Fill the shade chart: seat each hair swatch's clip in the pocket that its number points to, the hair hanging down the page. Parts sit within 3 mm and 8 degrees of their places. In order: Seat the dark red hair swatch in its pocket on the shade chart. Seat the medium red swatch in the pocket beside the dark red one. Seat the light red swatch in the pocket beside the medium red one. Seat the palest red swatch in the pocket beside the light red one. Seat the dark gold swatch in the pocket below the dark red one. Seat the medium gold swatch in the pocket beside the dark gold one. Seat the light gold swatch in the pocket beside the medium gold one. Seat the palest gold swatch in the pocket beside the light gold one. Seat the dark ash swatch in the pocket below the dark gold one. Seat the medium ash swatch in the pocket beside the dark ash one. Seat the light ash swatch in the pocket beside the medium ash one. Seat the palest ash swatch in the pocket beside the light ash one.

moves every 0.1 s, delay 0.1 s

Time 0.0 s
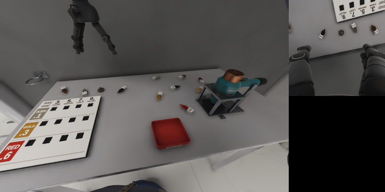C542 R441539378500600499401500514152t500408677i515590678m485590678e534448311 E508542

R500499499
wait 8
Rt500501500i500499500m500499500
R500498499t500509500i500491500m500491500
R500497499t500512500i500488500m500488500
Rt500511499i500489499m500489499
Rt500508499i500490499m500490499
R499499499t500506500i500489500m500489500
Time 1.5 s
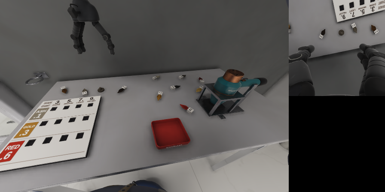C542 R441539378500600499401500514135t500420677i515578678m485578678e533448311 E508542

Rt500506500i500488500m500488500
Rt500506500i500488500m500488500
Rt500507500i500488500m500488500
R500498498t500508500i500488500m500488500
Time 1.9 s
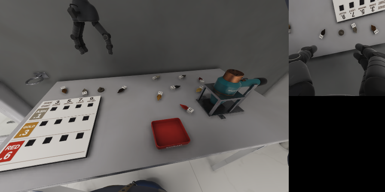C542 R441539378500600499401500514113t500428677i515564678m485564678e533448311 E508542

Rt500509500i500488500m500488500
R500498498t500509500i500488497m500488497
Rt500509500i500488492m500488492
Rt500509500i500487486m500487486
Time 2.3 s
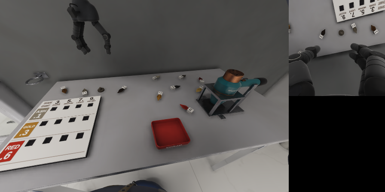C542 R441539378500600499401500514088t500438677i515549677m485549677e533448311 E508542

Rt500510500i500488486m500488486
Rt500510497i500491490m500491490
Rt500512490i500497495m500497495
R499498499t500512485i500498498m500498498
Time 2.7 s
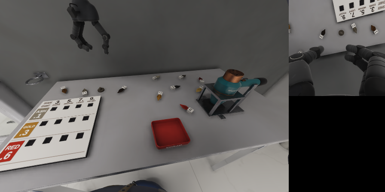C542 R441539378500600499401500514060t500450676i515533662m485533662e533448311 E508542

R499494499t500512486i500499500m500499500e499496501
R500489499t500509496i500498500m500498500e499491501
R500484499t500505503i500493498m500493498e500486502
R500480499t500497502i500500501m500500501e499483502
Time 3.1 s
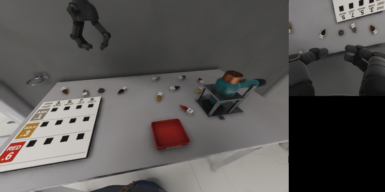C542 R441538378500600499401500514042t500466661i515531660m485531660e533447311 E508542

R500476499t500499496i500502501m500502501e499480501
R499473498t500501495e497479498
R499475498i500498499m500498499e497480499
R500478499t500507498i500493497m500493497e499481501
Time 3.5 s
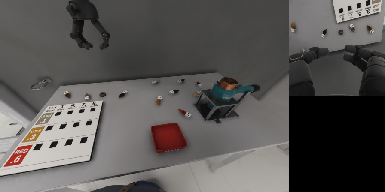C542 R441537377500600499401500514042t500466660i515530660m485530660e533447310 E508542

R500480500t500501499i500501500m500501500e499482502
R500481499e499482503
R500480499e500481502
R500478499e499480501
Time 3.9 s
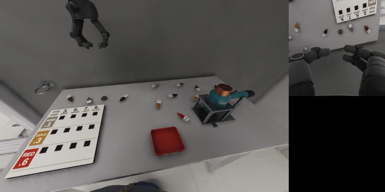C542 R441537377500600499401500514037t500469658i515529660m485529660e533447310 E508542

R499478498e499481502
R499478498e499482502
R500479499e499482502
R500479499e499481501
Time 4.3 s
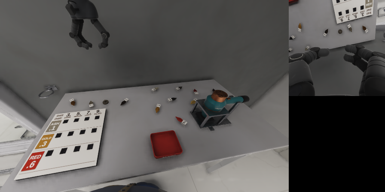C542 R441537377500600499401500514040t500468658i515531660m485531660e533447310 E508542

R500480499e499481502
R500479499e499481502
R500479499e499481502
R499477499e499480501
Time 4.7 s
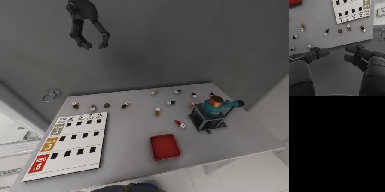C542 R441537377500600499401500514040t500468658i515531660m485531660e533447310 E508542

R499478498e499481502
R500480498e499482502
R500480499e499482502
R500479499e499481502
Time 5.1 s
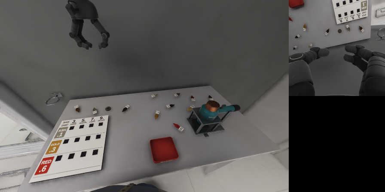C542 R441537377500600499401500514040t500468658i515531660m485531660e533446310 E508542

R499479499e499481502
R500481499e500482503
R500486499e501485505
R500491498e501491504
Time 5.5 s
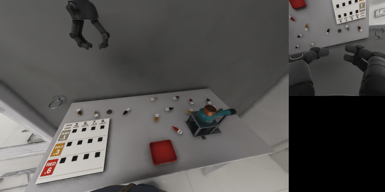C542 R441538377500600499401500514040t500468658i515531660m485531660e533447310 E508542

Re499497502
hold
hold
R499497499
R499495499
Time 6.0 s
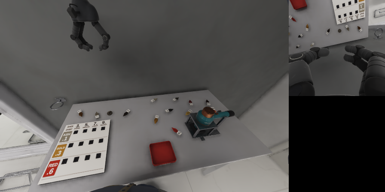C542 R441539377500600499401500514040t500468658i515531660m485531660e533448311 E508542

R500492499e499495502
R500487498e500489503
R500482498e500483503
R500478499e499481501
